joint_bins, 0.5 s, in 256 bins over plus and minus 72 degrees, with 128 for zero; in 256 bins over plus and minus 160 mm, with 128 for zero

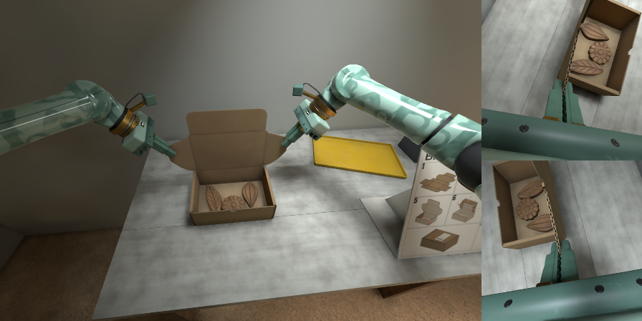R joints 82 41 -70 74 132 -91 -34, 588 -187 182, 2 57 -82, 100 -3 1, 2. L joints 94 43 -91 83 131 -70 -29, 581 153 181, 10 -56 -82, -99 -16 -1, 2. Torso joints 300. Base. Head -6 46. Camera 162 -8 557, 69 -7 -72, -10 -100 0

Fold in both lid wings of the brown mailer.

125 148 121 175 79 167 196 0 142 137 106 175 51 156 242 0 129 128 128 128 128 128
